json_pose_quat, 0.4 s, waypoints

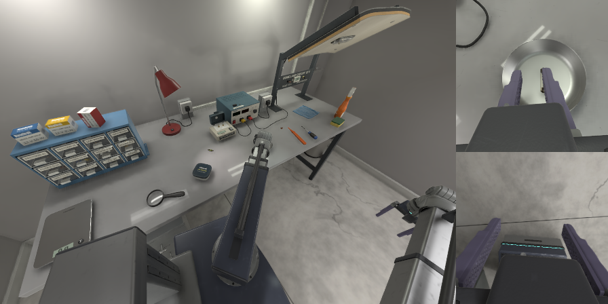R 748 53 827, 0 0 -100, 0 -100 0, 80. L 443 675 896, 40 58 -71, 83 -56 0, 26. Camera -10 77 1529, 25 66 -71, 93 -36 0
{"right": {"position": [0.748, 0.053, 0.827], "rotation": [0.001, 1.000, 0.000, -0.001], "gripper": 0.080}, "left": {"position": [0.443, 0.675, 0.896], "rotation": [0.178, -0.817, -0.432, -0.337], "gripper": 0.026}}

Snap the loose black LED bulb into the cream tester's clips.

{"right": {"rotation": [0.000, 1.000, 0.000, 0.000]}, "left": {"position": [0.356, 0.698, 0.902], "rotation": [0.258, -0.696, -0.598, -0.301]}}
